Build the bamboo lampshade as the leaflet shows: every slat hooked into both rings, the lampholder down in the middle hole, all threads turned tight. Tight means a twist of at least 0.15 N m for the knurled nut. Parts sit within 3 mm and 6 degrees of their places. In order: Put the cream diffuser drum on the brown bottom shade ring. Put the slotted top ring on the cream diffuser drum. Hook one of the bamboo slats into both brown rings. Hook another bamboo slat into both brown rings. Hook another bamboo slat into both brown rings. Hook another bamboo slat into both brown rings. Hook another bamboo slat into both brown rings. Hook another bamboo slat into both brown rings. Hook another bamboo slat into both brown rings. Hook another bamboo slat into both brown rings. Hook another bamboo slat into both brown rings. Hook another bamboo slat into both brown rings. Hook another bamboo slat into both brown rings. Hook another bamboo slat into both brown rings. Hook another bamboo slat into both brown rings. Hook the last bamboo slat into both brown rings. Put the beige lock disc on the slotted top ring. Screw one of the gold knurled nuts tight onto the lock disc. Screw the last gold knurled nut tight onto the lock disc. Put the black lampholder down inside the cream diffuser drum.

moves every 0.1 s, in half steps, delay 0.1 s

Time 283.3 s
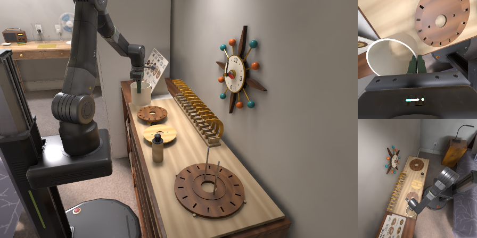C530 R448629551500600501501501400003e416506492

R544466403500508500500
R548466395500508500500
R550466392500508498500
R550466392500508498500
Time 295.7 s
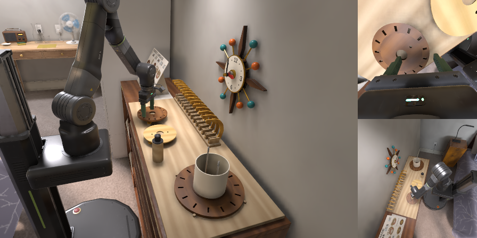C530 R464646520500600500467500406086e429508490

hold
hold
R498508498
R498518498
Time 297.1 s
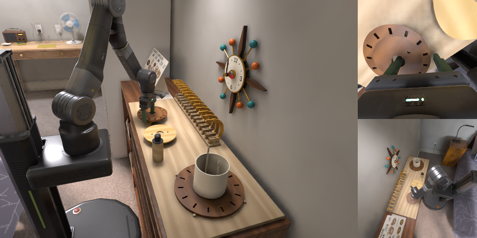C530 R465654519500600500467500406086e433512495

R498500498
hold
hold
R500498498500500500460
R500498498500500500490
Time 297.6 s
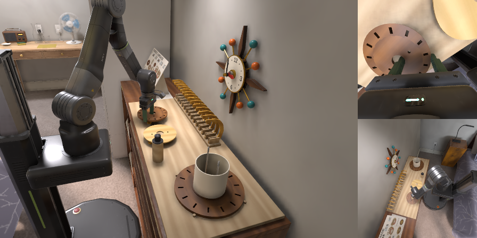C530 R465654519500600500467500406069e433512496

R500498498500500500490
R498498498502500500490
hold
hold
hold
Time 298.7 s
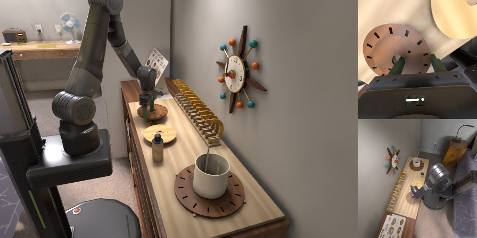C530 R465648518500600500467500406069e430508490

R526452442
R539458416
R548460402
R552462394
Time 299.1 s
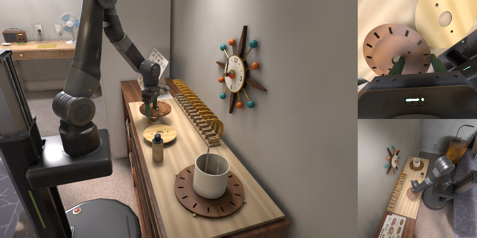C530 R472639505499600501467500406069e430503479

R552462392
R552462392
R555464391
R555466391
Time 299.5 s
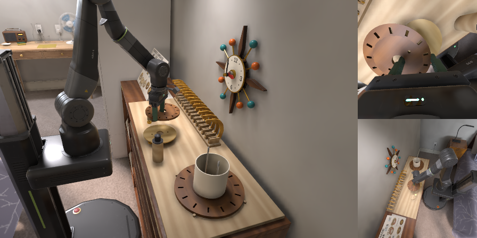C530 R483631482499600501467501406069e430499464

R555466391498498500500
R555466391
R555468391
R555470391
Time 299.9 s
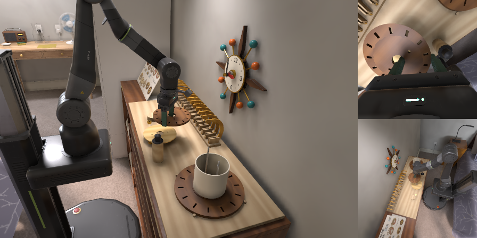C530 R497623456499600501468500405069e432498452

R555472391
R557472391
R557474391
R557476389
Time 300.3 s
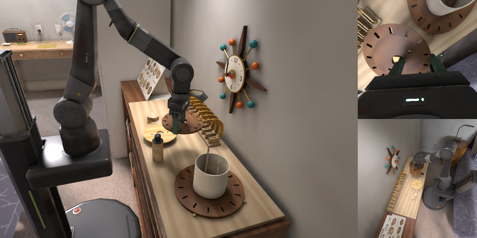C530 R507618435499600501468500405069e437499447

R557476389
R557478389
R557478391
R554480393
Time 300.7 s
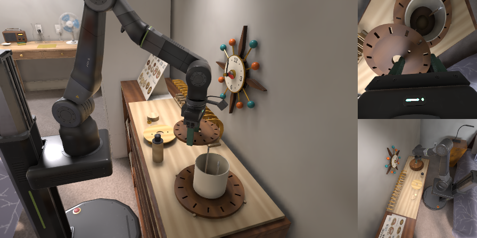C530 R519613411499600500468500405069e446503439

R548484404
R541490418
R530504443
R517520465
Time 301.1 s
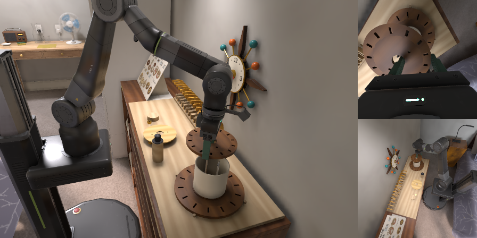C530 R530611391499600500467500405069e456509429

R507528485
R500524498
R498512502
hold
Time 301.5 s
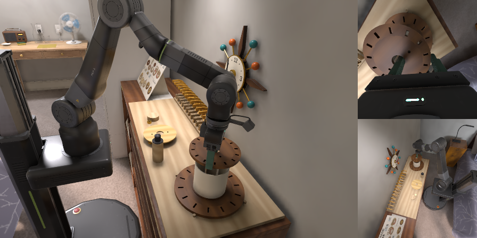C530 R532617388499600500468500405069e461512426

hold
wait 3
R497496505
hold
hold
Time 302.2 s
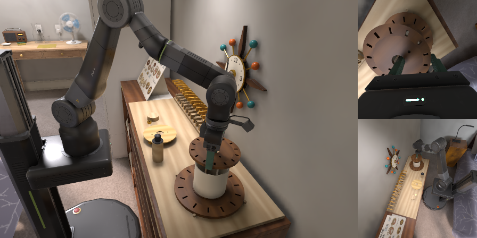C530 R531617388499600500468500405069e461512426

hold
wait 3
R496500501
R496504501500500498500
R496506501
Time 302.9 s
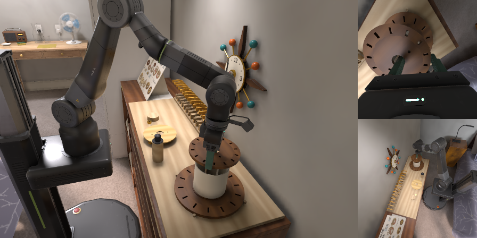C530 R531617388499600500468500405069e461512427

R498506502
R498506502
R498508502
R498508502
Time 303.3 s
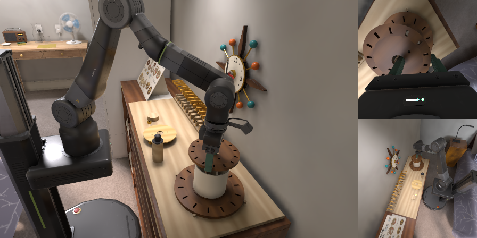C530 R531619388500600500468500405069e461512426

R498508502
R498506502
R498506502
R498508502
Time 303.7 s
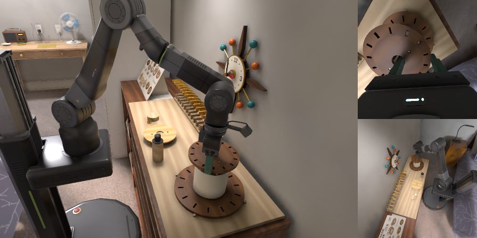C530 R531621388500600500468500405069e462513426

R498508502
R498508502
R498506502
R498506502
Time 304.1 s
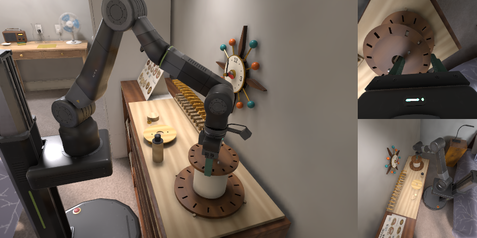C530 R531624388500600500468500405069e463514426

R498508502
R498508502
R498508502
R498508502
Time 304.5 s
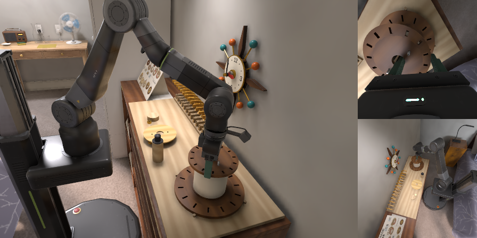C530 R531626388500600500468500405069e464514425

R498508502
R498506502
R498506502
R498508502
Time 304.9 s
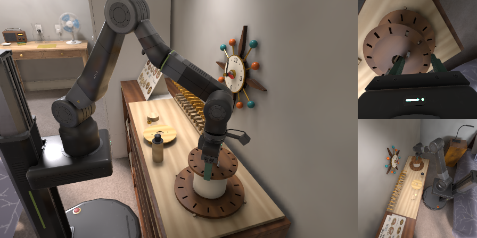C530 R531628388500600500468500405069e465515425

R498508500
R498504502
R496502501
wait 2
R498498502
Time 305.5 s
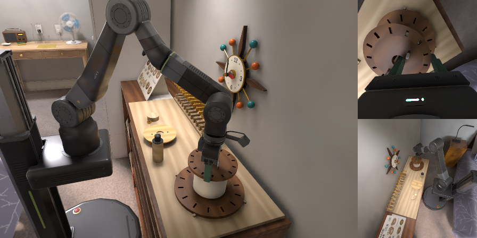C530 R531630388500600500468500405069e466516425

hold
hold
hold
R498498502500500500511
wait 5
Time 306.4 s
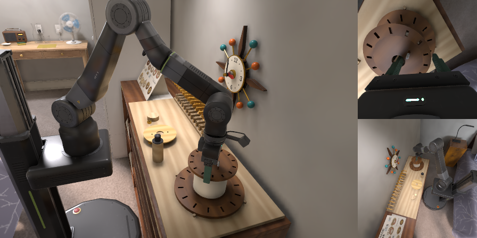C530 R531630388500600500468500405080e466516425

R498492502
R496476501
R496458501
R498440502
R500434508500498500460
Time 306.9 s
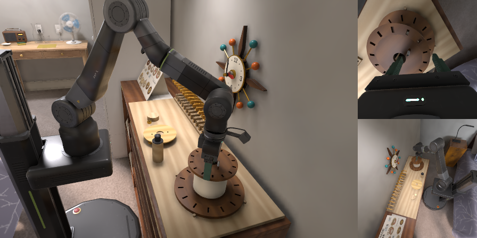C530 R531624388500600500468500405080e462513426

R502444521498496498460
R508456542499490496460
R516460575497482493500
R522466604498476489460
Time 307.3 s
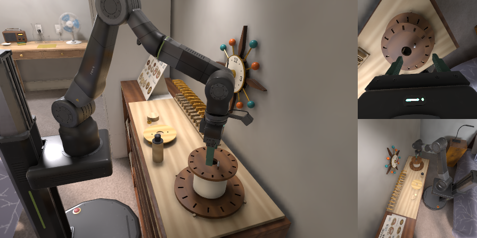C530 R532613393502600499471500404079e458510429

R523476619498474487465
R522488621498474487500
R524498623498472487500
R524502623501472486500
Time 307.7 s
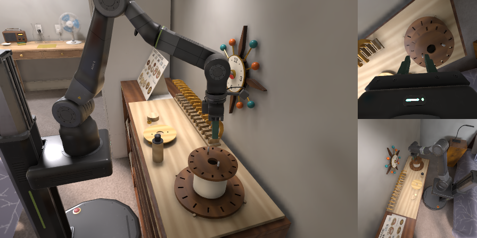C530 R538608420511599498492499400022e452506442

R522506623503472486500
R522510623503472486500
R522514625503474486500
R521516618503474486500
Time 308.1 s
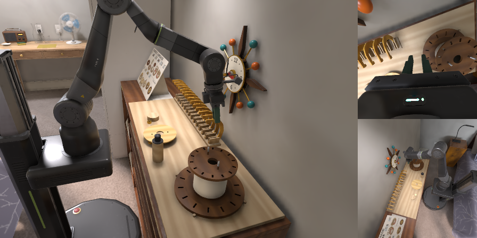C530 R543610444520598502511500401022e452505449

R517514606502476488500
R514518584504482491500
R509532557503488495500
R504540531503492496500
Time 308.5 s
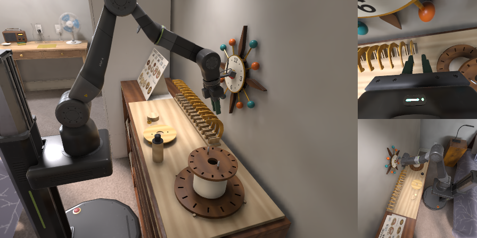C530 R547613467527596507527499404022e453507457

R502534513
R500522502
hold
hold
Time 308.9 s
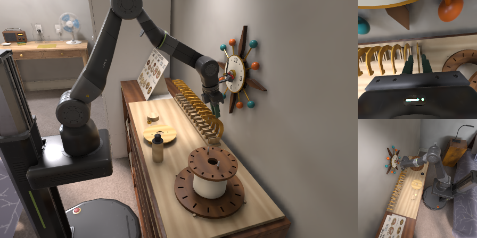C530 R548621471528596509531500405022e457510460

hold
hold
R498500500
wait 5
R498498498
hold
R498498498
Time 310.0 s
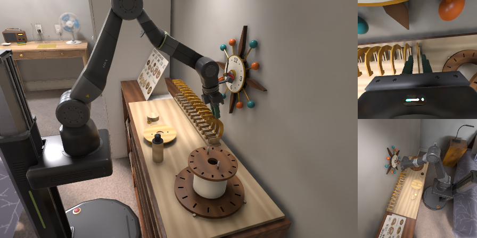C530 R548621471528596509531500405022e457510460

hold
hold
R496510499
R496524499
R496534499
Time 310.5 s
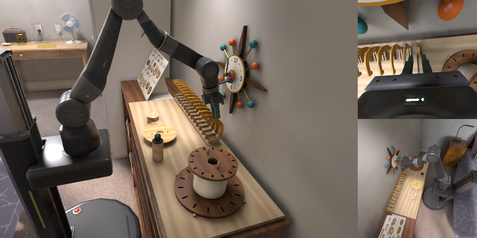C530 R548622471528595509531500405022e458510460

R496538497
R495530497
R496518499
R496508499
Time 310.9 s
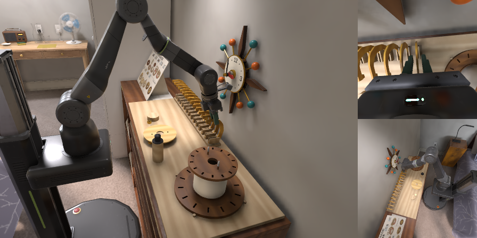C530 R548630470528596509531500405022e461512461

R498502500
hold
R498498500500500500478
R498498500
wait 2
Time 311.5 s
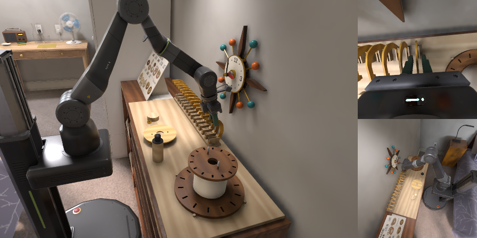C530 R547631470528596509531500405022e462513461

hold
hold
hold
hold
R498478500
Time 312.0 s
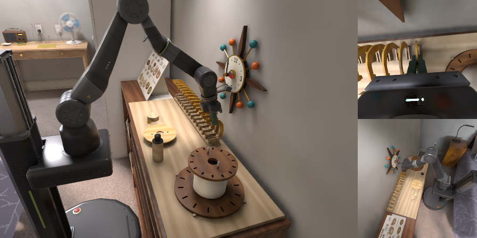C530 R547631470528596509531500405005e462513461

R498456500
R497438495500502500500
R494432489500506500500
R485428464500520500500
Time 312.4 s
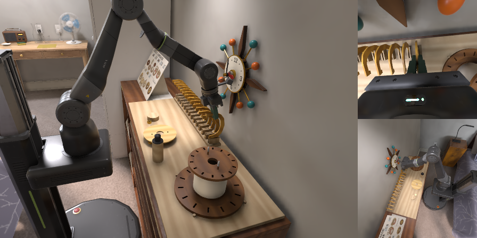C530 R547621470528596509530501405005e458510460

R478428438500536500500
R472424419500546500500
R470422406498552500500
R472424396498552500500
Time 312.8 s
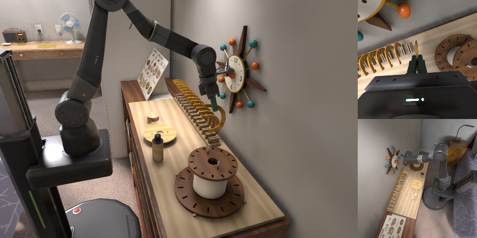C530 R543605456530595501502501400005e446503454

R477430391500552502500
R482436386500552502500
R487444383498552500500
R492454378498548500500
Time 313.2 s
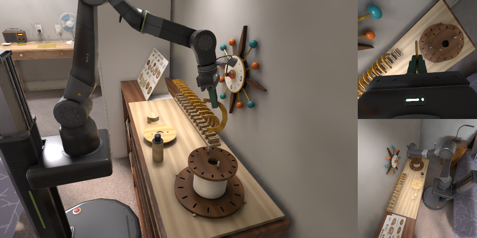C530 R538590432527596490464501407005e437500447

R499464375500546500500
R505476373500542502500
R512486372498540502500
R518498373498536500500
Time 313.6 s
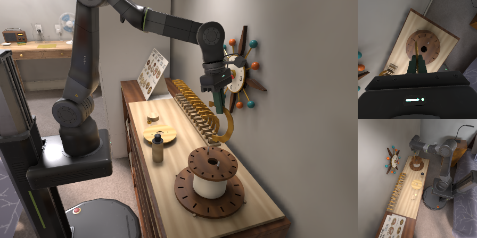C530 R539583405522596482435500424005e439500441

R523510376498532500500
R523532386498532500500
R520556402498532500500
R514584431498532500500
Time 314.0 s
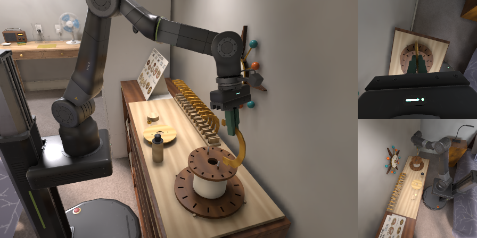C530 R544590376516596476416500445005e455508429

R506606458498530500500
R498616487498528498500
R493614505500524498500
R491596514500518500500
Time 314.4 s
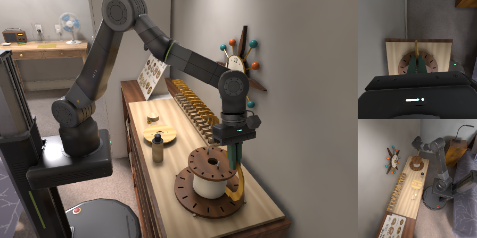C530 R545611371511596473407500462005e463514425

R493576513500512500500
R496552509
R497532504
R495514503
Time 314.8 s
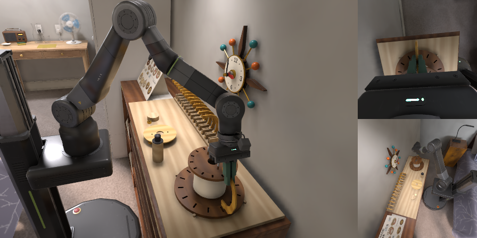C530 R544626373509596472405500469005e470519425

hold
hold
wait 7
R498500502
R498504502
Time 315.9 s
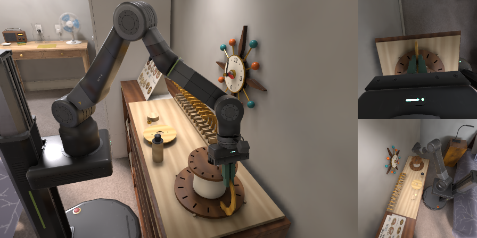C530 R544627373509596472405500469005e471520424

R498506502
R498506502
R498508502
R498508502
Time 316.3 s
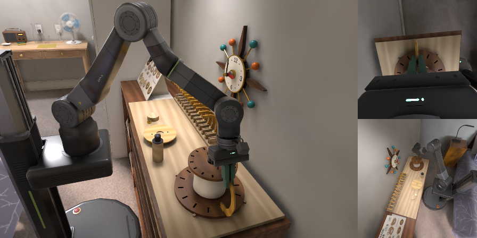C530 R544629373509596472405500469005e472520424

R498508502
R498506502
R498504502
R498502502
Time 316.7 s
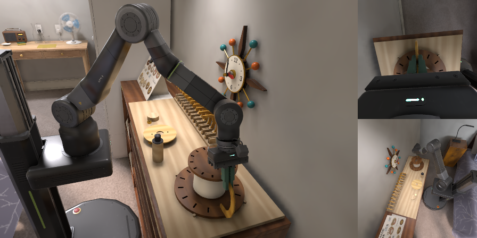C530 R544631373509596472405500469005e472521424

hold
hold
R498498502
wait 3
R498498502500500500515
hold
hold
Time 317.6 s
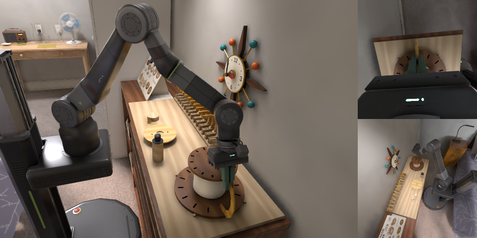C530 R544631373509596472405500469005e472521424

hold
R498492500
R498476500
R497452504
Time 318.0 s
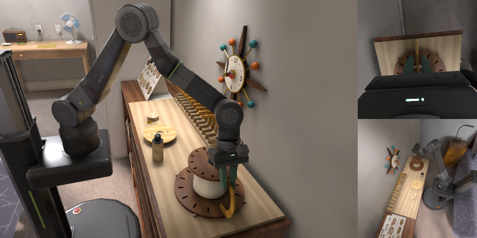C530 R544630373509596472405500469020e472521424

R496428507500498500500
R498422520500492500503
R499442545500482500500
R499468575500470500500
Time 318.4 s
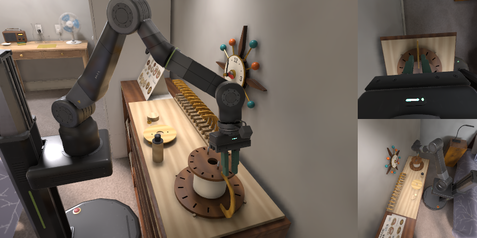C530 R544616376510596473406500465020e466516427

R499488604500456500500
R500496622500448498500
R501498629500446498500
R501500629500446500500
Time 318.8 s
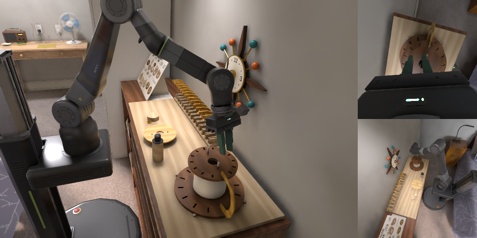C530 R544613403520595478427500432023e458509438

R498500630500446500500
R498500630502446500500
R498500630502446500500
R500500631500444500500
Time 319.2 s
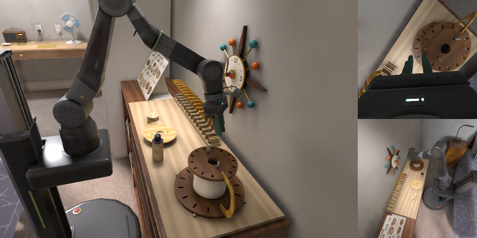C530 R545614427526596486455500411023e454506445

R498500630500444500500
R496500632502446500500
R498500630502446500500
R497500624502448500500
